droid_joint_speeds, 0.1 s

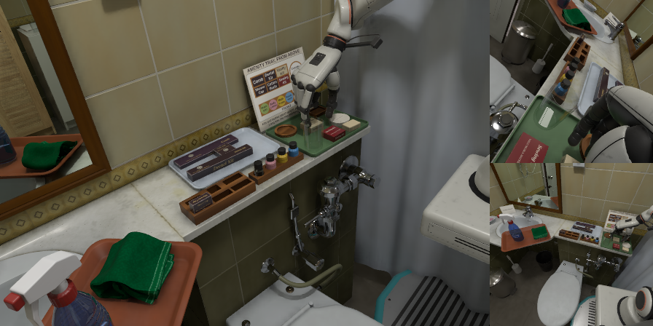R joints 10 13 108 21 75 -130, 552 52 51, 0 0 -100, 21 98 0, 37, tips 22 26 177, 22 107 178, 9 62 106, -14 57 94, -30 55 84. Torso joints 390. Base. Camera -34 878 577, 63 -55 -55, -71 -69 -12

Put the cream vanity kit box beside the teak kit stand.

[-0.03, -0.19, 0.09, 0.06, -0.32, 0.71, 0.72, 0.000, 0.000, 0.000, 0.000, 0.000, 0.000, 0.000, 0.000, 0.000, 0.000, 0.000, 0.000, 0.000, 0.000, 0.000, 0.000, 0.000, 0.000, 0.00]
